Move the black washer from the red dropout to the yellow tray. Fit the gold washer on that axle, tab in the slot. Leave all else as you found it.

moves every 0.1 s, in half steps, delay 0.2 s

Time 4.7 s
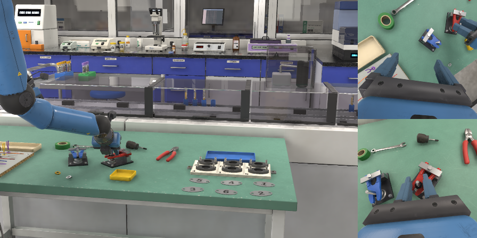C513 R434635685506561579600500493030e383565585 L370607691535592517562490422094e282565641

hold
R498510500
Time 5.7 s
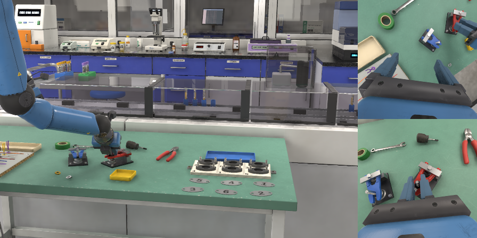C513 R434635685506562579600500493019e382565584 L370607691535592517562490422094e282565641

R507470482
R514486463498498500500
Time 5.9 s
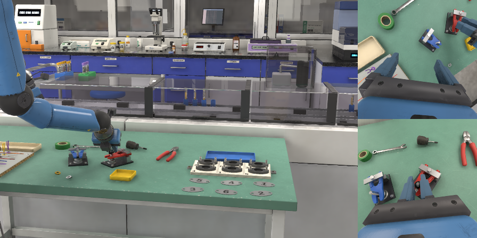C513 R434631685506562578600500493019e381565583 L371607691535592516562490422094e282565641

R525498439498496502500
R535508418498496502500
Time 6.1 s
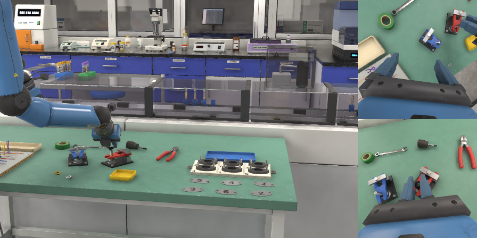C513 R435627683506562578600500493019e380566581 L370607691535592517562490422094e282565641

R537518406498496500500
R537524404498496500500
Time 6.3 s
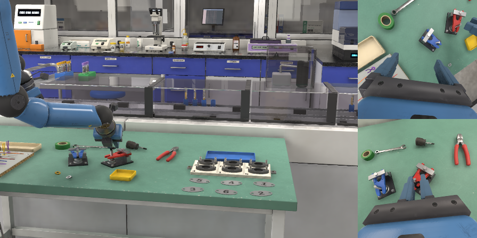C513 R436626679505562578600500494019e379566579 L370607691535592516562490422094e282565641

R533532414498496500500
R528536427496496500500
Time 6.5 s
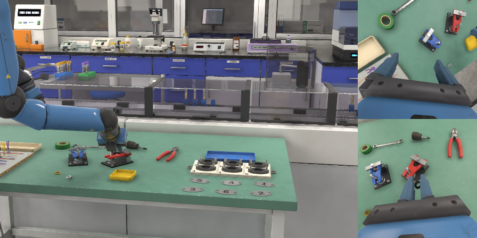C513 R441628667503563578600500496019e378566577 L370607691535592516562490422094e282565641

R521536451
R512530473498498500500
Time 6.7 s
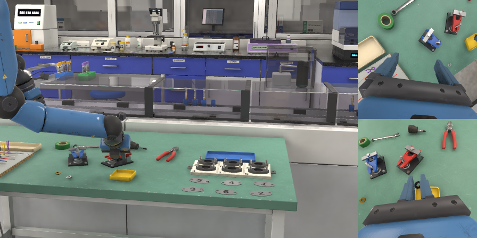C513 R444630659502563578600500497019e378566576 L370607691535592516562490422094e282565641

R505518490
R502508496
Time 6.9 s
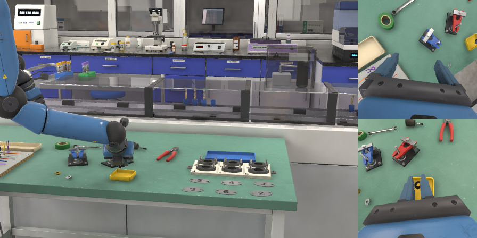C513 R447635651501564577600500498019e380566576 L370607691535592516562490422094e282565641

hold
hold
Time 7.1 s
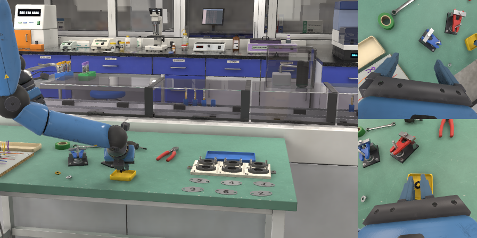C513 R448638650501564577600500499019e381566577 L370607691535592516562490422094e282565641

hold
R500502500
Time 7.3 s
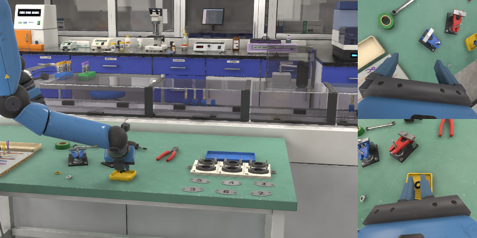C513 R448638649501564577600500499019e381566577 L370607691535592516562490422094e282565641

R500504500
R500510500
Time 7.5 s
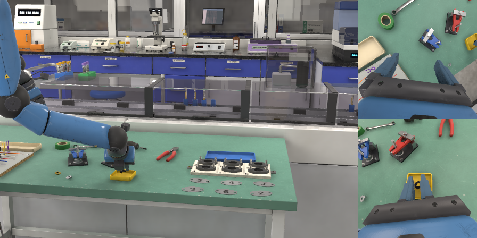C513 R448638649501564577600500499019e381566577 L370607691535592517562490422094e282565641

R500514500
R500512500
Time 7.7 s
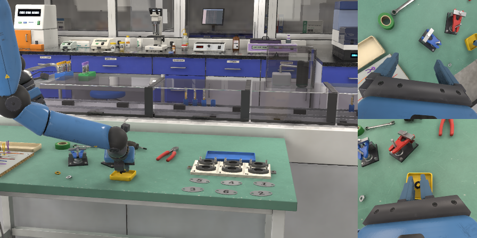C513 R448639649501564577600500499019e381566577 L370607691535592517562490422094e282565641

R500510500
hold
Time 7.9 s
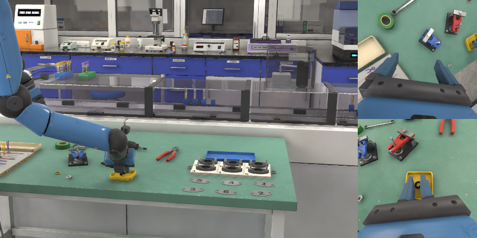C513 R448640649501564577600500499019e382566577 L370607691535592517562490422094e282565641

R500502500500500500511
hold
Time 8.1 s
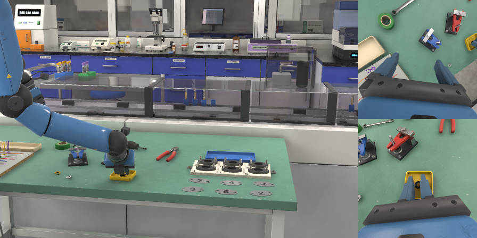C513 R448641649501564577600500499019e383566578 L370607691535592517562490422094e282565641

hold
hold
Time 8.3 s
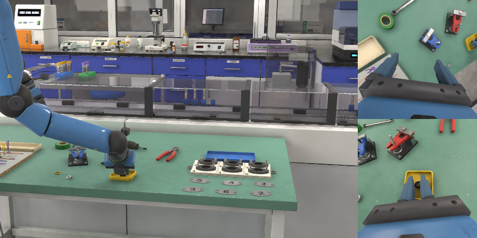C513 R448642649501564577600500499020e383566578 L370607691535592517562490422094e282565641

hold
hold
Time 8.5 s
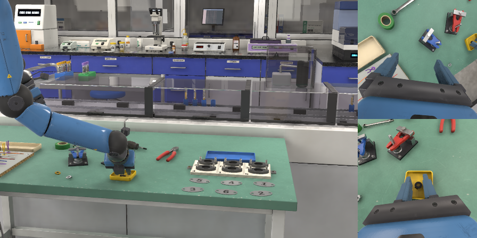C513 R448642649501564577600500499030e383566578 L370607691535592517562490422094e282565641

R500498500
R498494500
R496486502498498500500
R490478501496498500500
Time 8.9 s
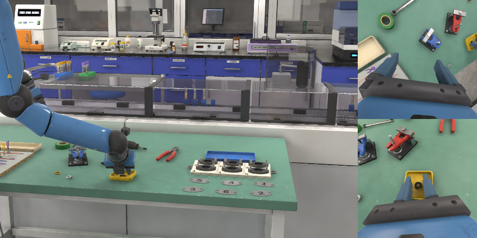C513 R448641649501564577600500499030e383566578 L370607691535592516562490422094e282565641

R474466505492494500500
R452460507488488501510
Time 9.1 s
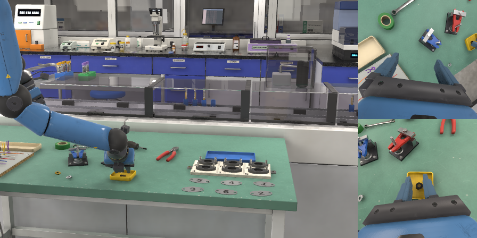C513 R448640650500565576600500500030e382566577 L370607691535592516562490422094e282565641

R427462510484484501500
R409470513482484501500
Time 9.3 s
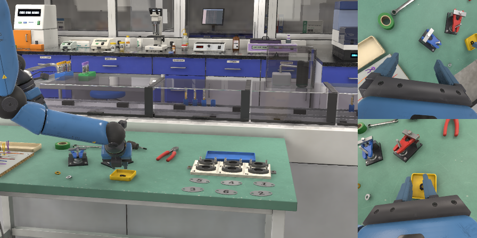C513 R444635650498568574600500503030e379566576 L370607691535592517562490422094e282565641

R401480514482482501500
R399490514482482499500
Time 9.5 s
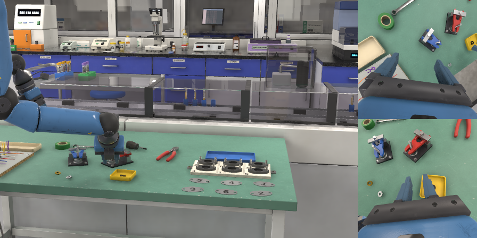C513 R435631651493573568600501509030e374566574 L370607691535592517562490422094e282565641

R399498514482482499500
R399506512482482499500
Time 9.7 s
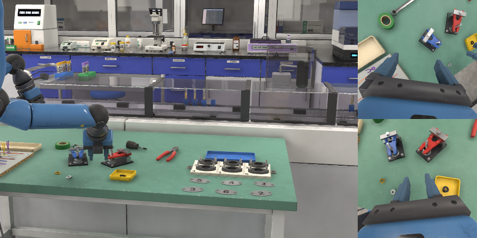C513 R427630653490576564599501513040e369566571 L370607691535592517562490422094e282565641

R399516512482482499500
R405524513482482499500
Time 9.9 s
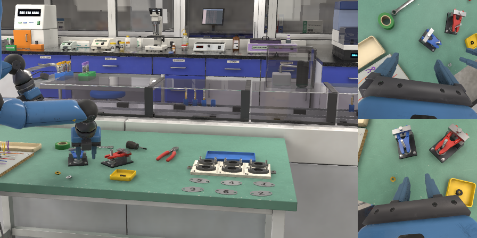C513 R413630655486582556598502521040e366566567 L370607691535592517562490422094e282565641

R419532511484484499500
R439538509488488497500
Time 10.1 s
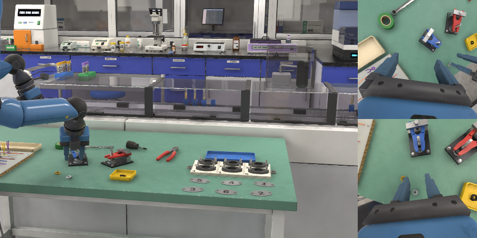C513 R402632656483586549596503528040e365566564 L370607691535592517562490422094e282565641

R464536506492492498500
R482528503496494500500
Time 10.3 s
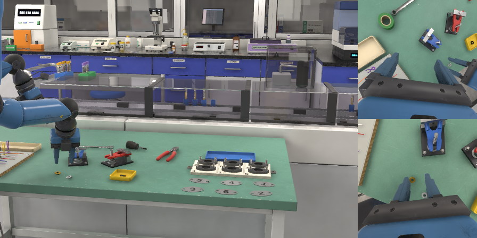C513 R394636657482589543594504533040e367566564 L370607691535592517562490422094e282565641

R494516500
R498506500
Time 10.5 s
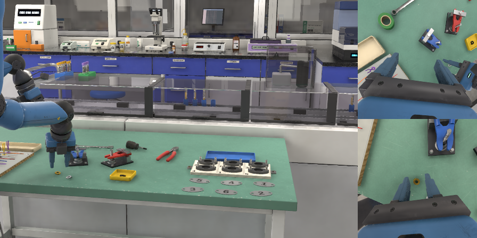C513 R390640658482590540594504535040e368566564 L370607691535592517562490422094e282565641

hold
hold
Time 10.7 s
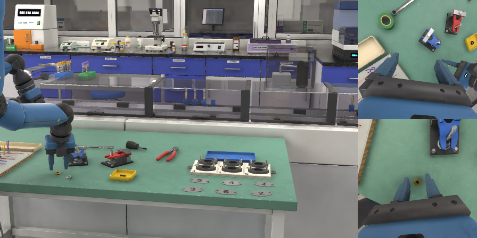C513 R390641657481590539593504536040e369566565 L370607691535592517562490422094e282565641

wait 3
R500500500500500500488
R498502502500498500500
R496504502500496500500
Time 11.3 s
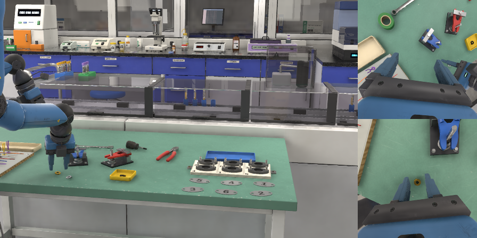C513 R390641658481590539593504536040e369566565 L370607691535592516562490422094e282565641

R494506502500494500500
R494510502500492500500
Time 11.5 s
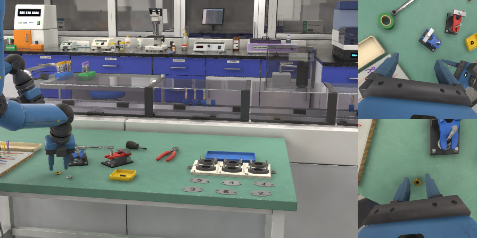C513 R390641658481590539593504537040e369566565 L370607691535592517562490422094e282565641

R496514502500492500500
R498512500
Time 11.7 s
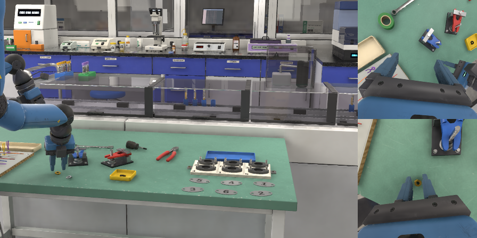C513 R389642658480590539592504538028e369566566 L370607691535592517562490422094e282565641

R500510500
R500506500
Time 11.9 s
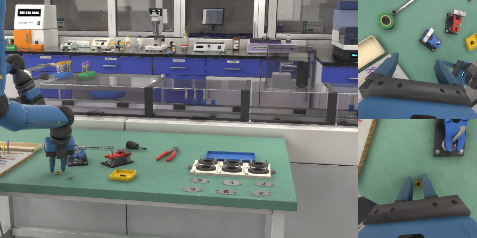C513 R389643658479590538591504541028e369566567 L370607691535592517562490422094e282565641

hold
hold
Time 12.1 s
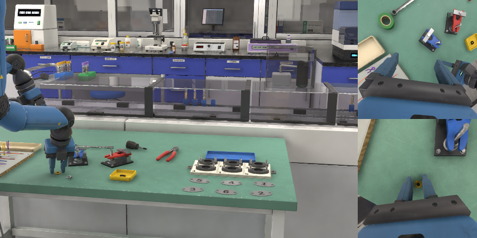C513 R389645658478590538591504542028e370566567 L370607691535592516562490422094e282565641

hold
R498500500500500500483
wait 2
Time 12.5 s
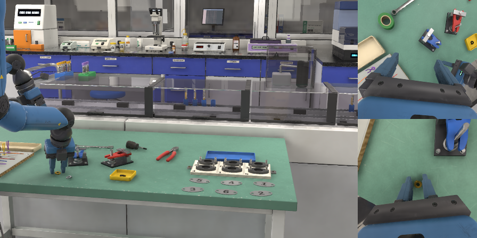C513 R389645658479590538591504542028e370566567 L370607691535592517562490422094e282565641

R500500500
hold
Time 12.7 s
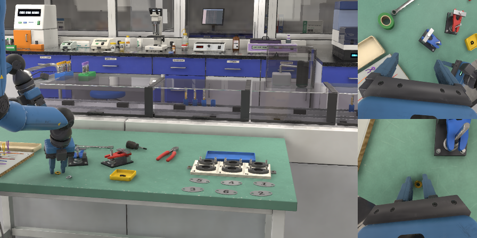C513 R388645658479590538591504542028e370566567 L370607691535592516562490422094e282565641

hold
hold
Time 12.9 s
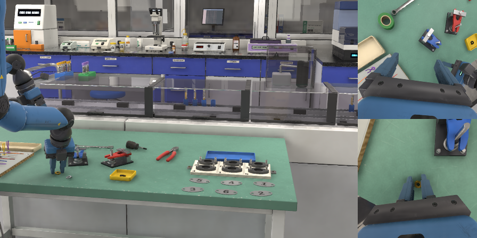C513 R388645658479590538591504542019e370566567 L370607691535592517562490422094e282565641

R500498500
R500494500
R500486500
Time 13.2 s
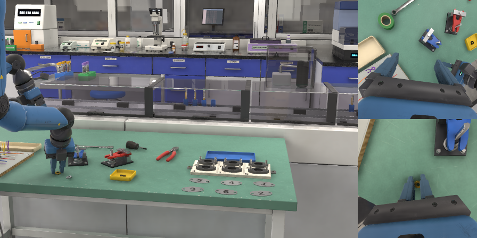C513 R388645658479590538591504542019e370566567 L370607691535592517562490422094e282565641

R500480498
R500476498
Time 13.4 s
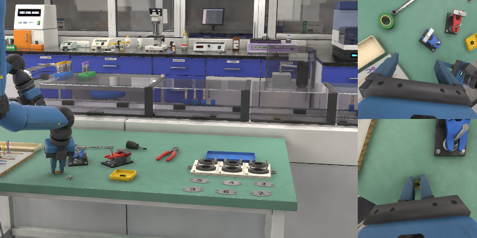C513 R389644658479590538591504542019e370566567 L370607691535592516562490422094e282565641

R500476500
R500484500
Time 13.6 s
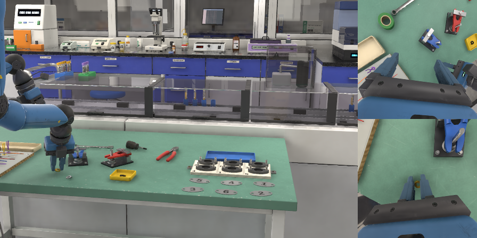C513 R389642658479590538591504542019e369566566 L370607691535592516562490422094e282565641

hold
R500498502
